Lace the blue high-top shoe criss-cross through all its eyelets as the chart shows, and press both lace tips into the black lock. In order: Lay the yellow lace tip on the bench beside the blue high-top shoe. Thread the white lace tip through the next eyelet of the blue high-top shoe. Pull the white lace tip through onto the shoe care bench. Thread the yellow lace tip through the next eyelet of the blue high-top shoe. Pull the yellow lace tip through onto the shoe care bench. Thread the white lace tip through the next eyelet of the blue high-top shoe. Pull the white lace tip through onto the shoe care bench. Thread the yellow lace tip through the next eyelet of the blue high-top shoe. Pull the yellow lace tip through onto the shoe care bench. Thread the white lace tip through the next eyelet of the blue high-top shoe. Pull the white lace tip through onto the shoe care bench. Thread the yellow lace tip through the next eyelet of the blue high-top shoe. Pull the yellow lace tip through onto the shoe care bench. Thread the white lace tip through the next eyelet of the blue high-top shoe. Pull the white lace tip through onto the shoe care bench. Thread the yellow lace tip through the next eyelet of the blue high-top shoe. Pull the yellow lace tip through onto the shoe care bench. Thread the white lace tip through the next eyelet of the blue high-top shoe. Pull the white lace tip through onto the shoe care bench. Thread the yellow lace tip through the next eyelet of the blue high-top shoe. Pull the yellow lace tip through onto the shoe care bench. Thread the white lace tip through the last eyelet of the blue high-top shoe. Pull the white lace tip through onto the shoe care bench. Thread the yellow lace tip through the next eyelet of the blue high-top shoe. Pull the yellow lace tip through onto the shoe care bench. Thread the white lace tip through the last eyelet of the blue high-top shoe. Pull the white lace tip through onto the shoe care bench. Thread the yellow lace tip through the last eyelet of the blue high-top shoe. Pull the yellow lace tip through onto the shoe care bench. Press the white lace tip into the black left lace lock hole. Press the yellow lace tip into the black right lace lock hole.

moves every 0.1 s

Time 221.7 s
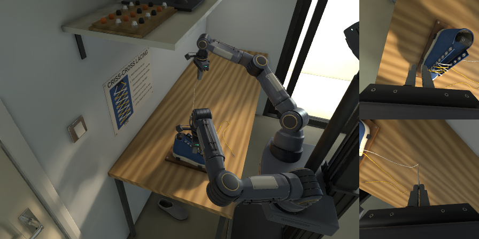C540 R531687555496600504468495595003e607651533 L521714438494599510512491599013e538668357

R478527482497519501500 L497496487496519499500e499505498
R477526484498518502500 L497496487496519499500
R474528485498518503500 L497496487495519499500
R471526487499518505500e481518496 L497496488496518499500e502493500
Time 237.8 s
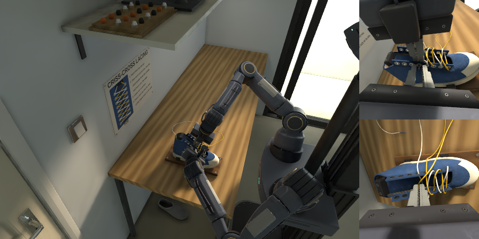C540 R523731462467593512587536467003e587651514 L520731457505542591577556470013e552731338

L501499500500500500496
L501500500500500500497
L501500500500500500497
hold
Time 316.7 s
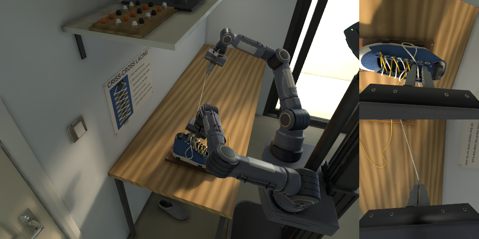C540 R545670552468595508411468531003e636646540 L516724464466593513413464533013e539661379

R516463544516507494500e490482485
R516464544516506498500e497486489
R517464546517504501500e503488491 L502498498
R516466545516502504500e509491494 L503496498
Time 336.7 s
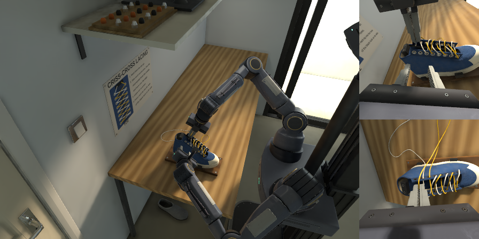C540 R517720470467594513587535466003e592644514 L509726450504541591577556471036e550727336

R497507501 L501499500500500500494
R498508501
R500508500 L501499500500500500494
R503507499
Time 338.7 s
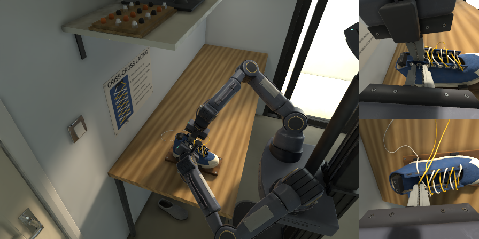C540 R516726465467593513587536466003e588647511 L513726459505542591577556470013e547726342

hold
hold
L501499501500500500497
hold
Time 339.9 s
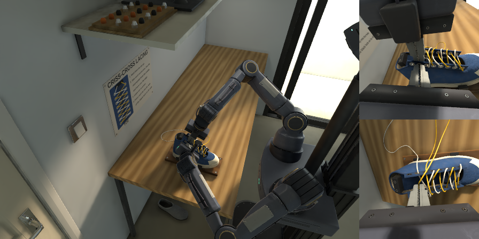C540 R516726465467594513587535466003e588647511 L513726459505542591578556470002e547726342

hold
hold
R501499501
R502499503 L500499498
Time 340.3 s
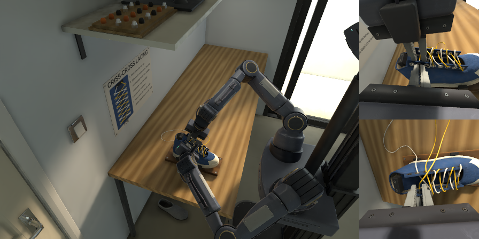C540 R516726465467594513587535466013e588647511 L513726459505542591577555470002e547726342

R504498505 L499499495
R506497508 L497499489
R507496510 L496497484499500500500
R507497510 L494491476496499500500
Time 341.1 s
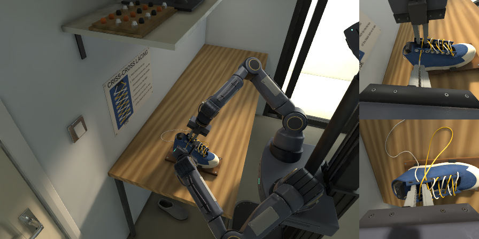C540 R518724470467594513587535466013e592645514 L508717441501555583579551466002e548713331

L494465456482494500500e501445482
Re499501500 L493465456482494500500e502446487
L493464455482494500500e505447490
L493464454481494499500e507448493
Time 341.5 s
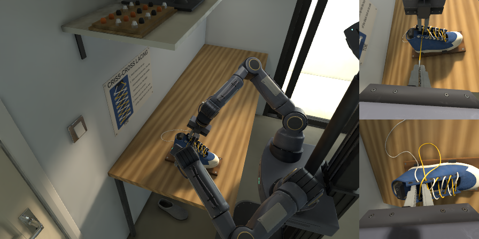C540 R518724470467594513587535466013e592645514 L505703422494574566582542461002e549691324

L494464455481494499500e507451498
L494463454481494499500e508452502
L493463454482494500500e509455504
L493463454482494500500e510457506
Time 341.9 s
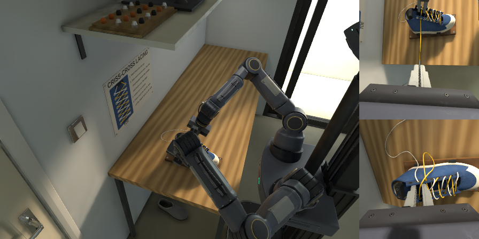C540 R518724470467594513587535466013e592645514 L502688403489589544586531459002e553671324

R501499500 L494464455482494500500e513453509
L494464456482494500500e519446512
L494462454481493500500e524442517
L494461452482493501500e525446520
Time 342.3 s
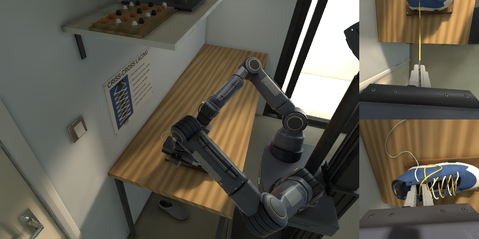C540 R518724470467594513587535466013e592645514 L498674384487597520590520461002e561650328

L494461452483494502500e523454522
L494463453486496504500e522463519
L494464454489497506500e520472513
R503497500 L495468455492498508500e517484505
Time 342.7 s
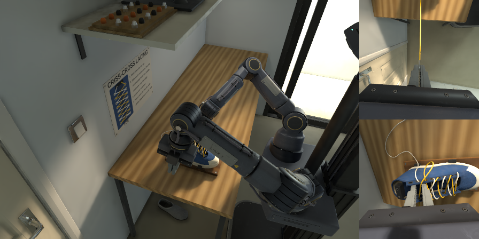C540 R518724470467594513587535466013e592645514 L495658365481598499591517463002e571634335

R504494499 L494469455494499509500e513490500
R507490498 L495472458495499508500e507495499
R509486497 L495474463497499506500
R511485497 L496480472498500503500
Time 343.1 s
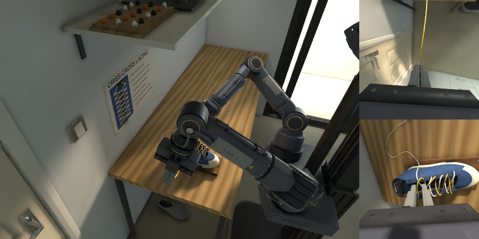C540 R521721469467594513587535466013e594642514 L493647348471595493590524463002e575631335

R510485497 L497485479
R508488498 L498490485
R506492499 L500493491
L501496496
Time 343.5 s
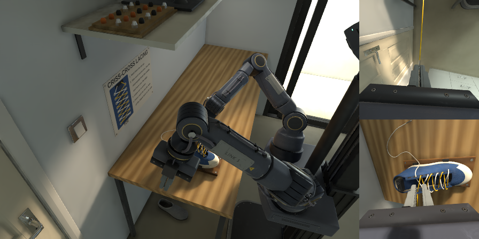C540 R524716468467594513587535466013e596639514 L491642341470595492589525463002e572632337

hold
hold
R501499500
hold
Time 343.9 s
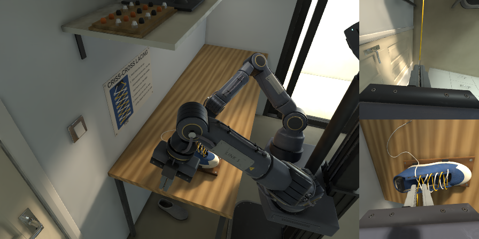C540 R524716468467594513587535466013e597639514 L491642340470595492589525463002e572632337

hold
L502498502
hold
hold
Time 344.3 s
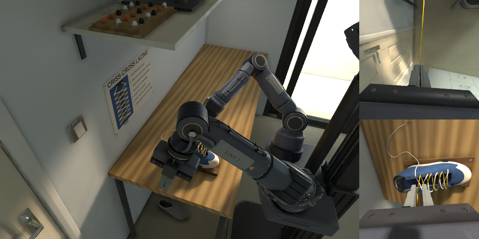C540 R524716468467594513587535466013e596639513 L491642341470595492589525463002e572631337

hold
hold
hold
hold
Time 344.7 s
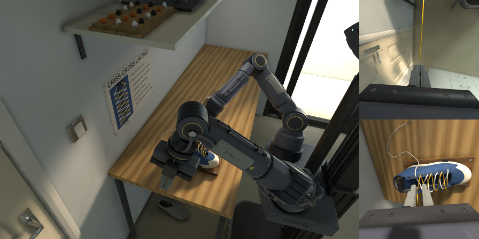C540 R524716468467594513587535466013e596639513 L491642341470595492589525463002e572631337

hold
hold
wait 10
R502499502500498500500e500504504 L504502503500498500500
R504498504500496499500 L506506506501496500500
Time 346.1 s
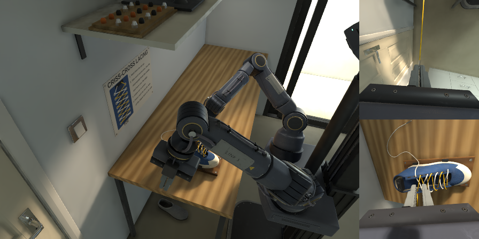C540 R524716468467594513588535467013e597640514 L491642341471595492590525463002e572631337

R507497508500493497500 L509511510502493499500
R509495511500489496500 L511515514502491498500
R511495515501486495500 L514523519503487498500
R512494517501483494500 L518528524504484497500
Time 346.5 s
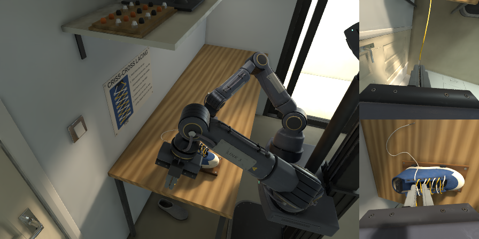C540 R527715472471595509593531480013e601640518 L495649346474596491594524476002e577630334

R513493517501482493500 L521531525504482497500e513497492
R513493518501483493500 L520531525504482497500
R513494518501483493500e509506514 L520533526504481496500
R513494518501483493500 L520532527505481496500
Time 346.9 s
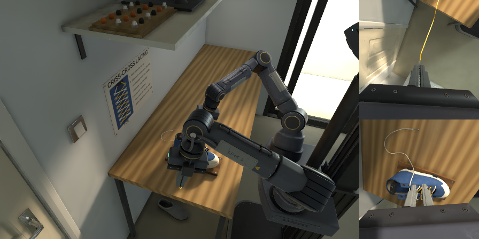C540 R532712479478598503598521504013e606641524 L503663356481598490598520503002e582628332

R513494518501482493500 L520532527505481496500
R513493518501482493500 L521533527505481497500
R513493517501483493500 L520532526504481497500
R513493518501483493500 L520532526504481496500
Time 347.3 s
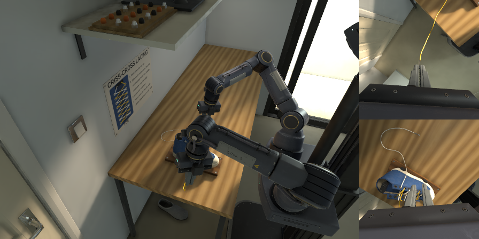C540 R537710486488599500595512529013e610642528 L511676367488599491594514530002e585627332

R513494519501482493500e504507509 L519532527505481496500e495503500
R511496520501481493517 L520532527505481497500e494503500
R505503521501482494500 L520532527504482497500
R497511522501482496500 L520532527504481497500
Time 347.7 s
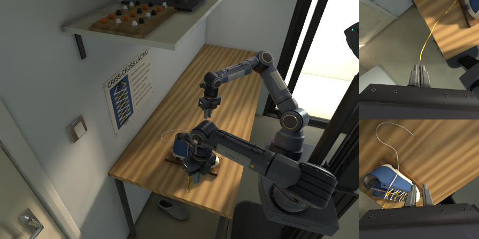C540 R541708494497600499585503553013e611645531 L519690378495600495583507555002e583627333

R488522525501482497500 L518532526504481497500
R481529527501482499500 L517530523503482498500
R476534528501481500500e481531508 L516530522501482500500
R474535528500481500500e480535507 L516530520499481501500
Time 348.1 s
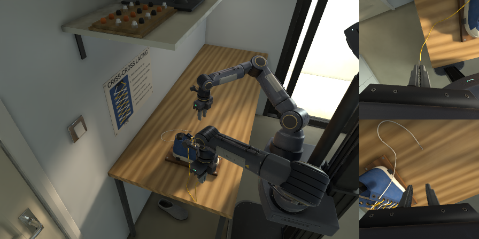C540 R533719505500600500568500573030e606655535 L525703388498600497566503575002e580628335

R473536528500481500500 L514529518498481502500
R473537528500481501500 L513529516497481503500
R473536527501481501500 L513528516497481503500
R474534527501482501500 L514528516497481503500e480507512
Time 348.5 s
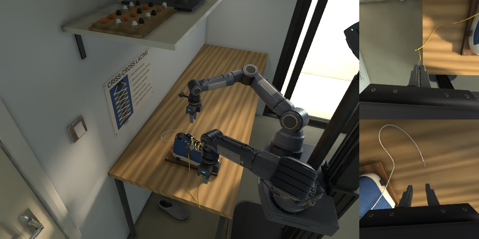C540 R522735517501600499546500589030e598668535 L531715395496600492543509590002e574629339

R476531525501483501500 L514529516497482503500e477509514
R480527521500486501500 L515530516496482504500e476510517
R486519515500490501500 L517531517496483504500
R491512509501493501500 L519533519496484504500
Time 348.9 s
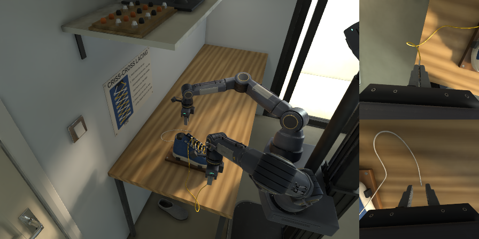C540 R515746525501600499529501596030e592678533 L536726401494599486522515596002e565633346

R495504504 L521535520496485505500
L524538521496486505500
R501499500500500500500 L525538522496487505500e470521540
L525536522497487505500
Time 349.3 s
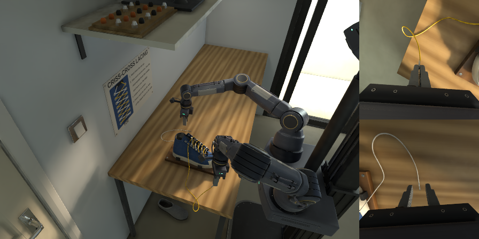C540 R513748527500600500524500597030e590679533 L546744411491597478498522597002e553639362

R501499499 L525531522497489504500
L526526522498492503500
L527521522499495502500
L526516521499496501500
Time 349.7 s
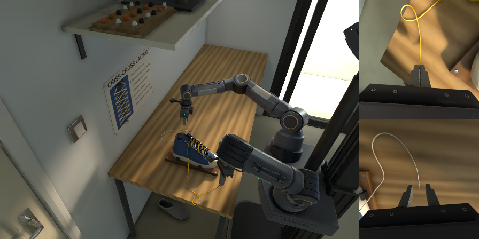C540 R513748527500600500524500597030e590679533 L556755420490596473485525596002e547647379

L523510519e494514528
L518506515e497510521
L513503510e499505513
L508501506501500500528
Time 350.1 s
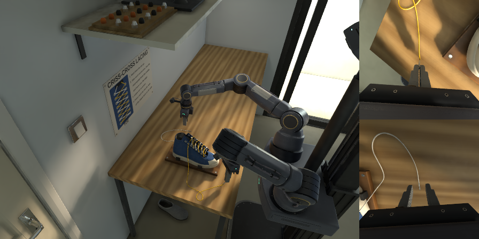C540 R513748527500600500524500597030e590679533 L564758426490595472483526595002e546650389

hold
L502500500
hold
hold
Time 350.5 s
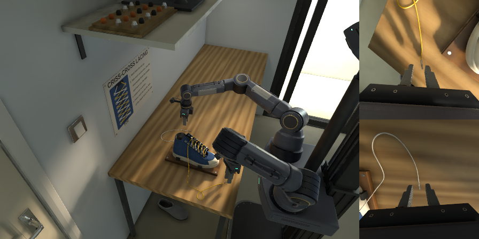C540 R513748527500600500524500597030e590679533 L565759427490596473484525595030e546651390

hold
hold
hold
hold
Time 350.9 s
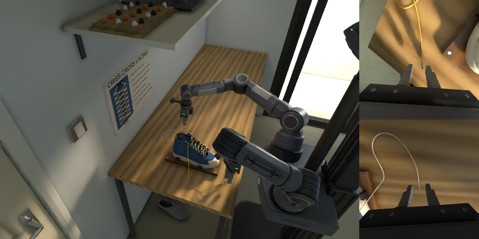C540 R513748527500600500524500597030e590679533 L565759427490596473484525595030e546651390

hold
R500498498 L499500498
hold
hold
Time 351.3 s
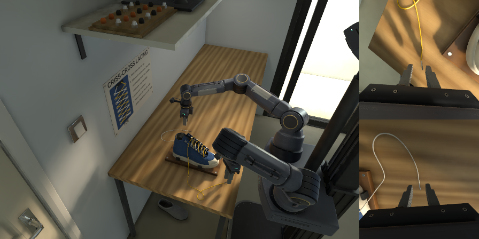C540 R512748527500600500524500597030e590679532 L564759427490596473484525595030e546651390

hold
hold
hold
hold
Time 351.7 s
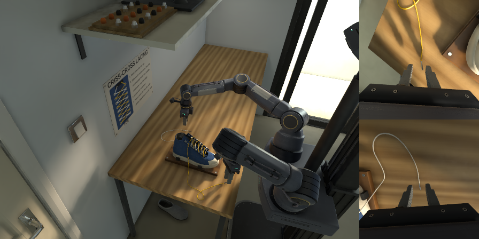C540 R512748527500600500524500597030e590679532 L564759427490596473484525595030e546651390

hold
hold
hold
hold
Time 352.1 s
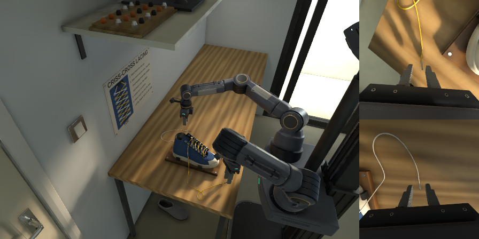C540 R512748527500600500524500597030e590679532 L564759427490596473484525595030e546651390

R502503499500500500494 L501497499
R503509498 L501493499
R505518498500499500500 L501486500
R507524497500498500494e503515505 L501481500
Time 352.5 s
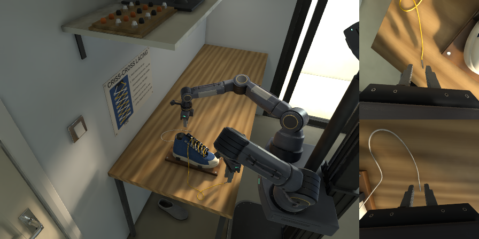C540 R514753526500600500524500597018e591680533 L564755427490596473484525595030e547649389

R508526497 L501476499
R507524497 L501473499
R504518499 L500475499e507488488
R502513499500499500500 L500478499e506491490
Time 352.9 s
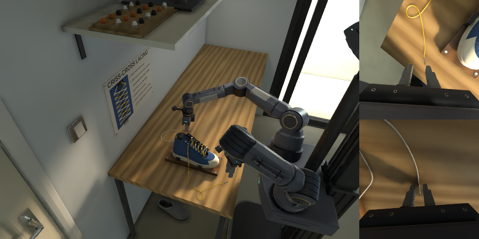C540 R516762526500600500523500597018e592685535 L564745427490596473484525595030e550642384

R501508499 L500484499e505493493
R501504499 L501490499e503496496
L501495499
hold
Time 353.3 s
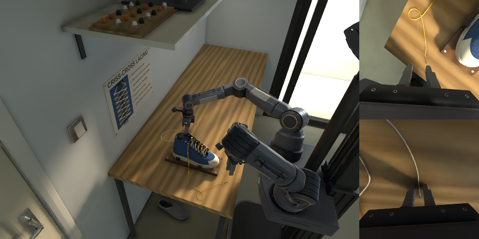C540 R516764525500600500522500598018e592687535 L564741427490596473484525595030e552640382

hold
R501500500500500500494
hold
hold
R501500499500500500495
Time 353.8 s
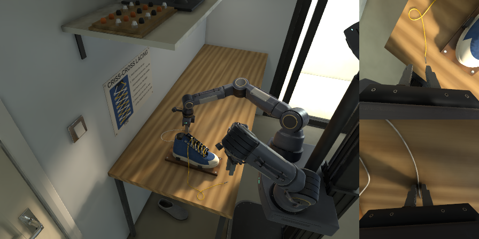C540 R516764526500600500522500598010e592687535 L564741427490596473484525595030e552640382

R501500499500500500496
hold
R500500499500500500497
hold
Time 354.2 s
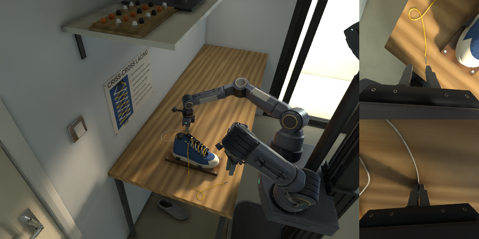C540 R516764526500600500522500598003e592687535 L564741427490596473484525595030e552640382

hold
R501500499
hold
R501500499500500500504
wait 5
R501494499 L498499499500502500500
R501488499 L494499499501504499500
R501477498500502501500 L487498498502508498500
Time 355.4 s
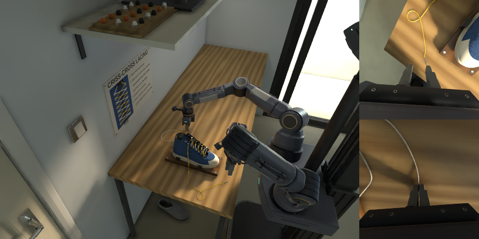C540 R516761526500600500522500598003e592685535 L562741427490596474488525596030e551640381

R502471496499504501500 L481497497503512497500
R503469493499507502500 L475496496504515497500
R503472490499510502500e506485502 L473496496505517496500
R504476487498515503500e508488504 L471496496505518495500
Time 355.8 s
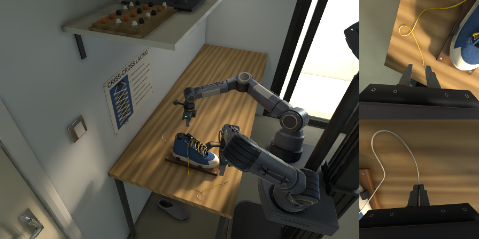C540 R516749523497600499533502594003e594678536 L552740426490598482510519598030e551641372

R505481485498517503500e509489504 L471496496505518495500
R506484484498518504500e509489504 L470496496505518496500
R505484484498518504500 L471495497505518496500
R506484484497519504500 L470495496505518496500
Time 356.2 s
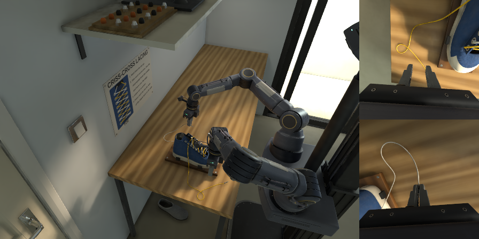C540 R518743516491600497556507582003e598673537 L540738425494599491536511593030e550644362

R506484484497518504500 L472496496505518496500e494514481
R506484484497518504500 L473496496505518496500e494516482
R505485485498518504500 L475496498505517497512e495514485
R506485485498518503500 L478495500506517500500e497511488
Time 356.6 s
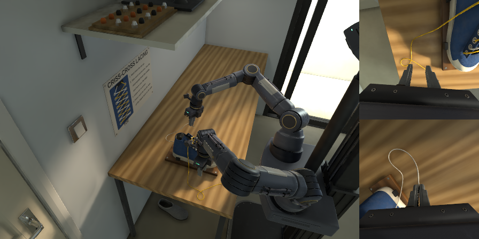C540 R520737510485599497575513565003e602667538 L528737424498600499558502582030e548649354

R505484485498519504500 L481495502507517503500
R505484484497518504500 L485495505508516506500
R506484484497518504500e505487497 L489495507508515508500
R506484485498518504500e505487497 L491494508509514509500
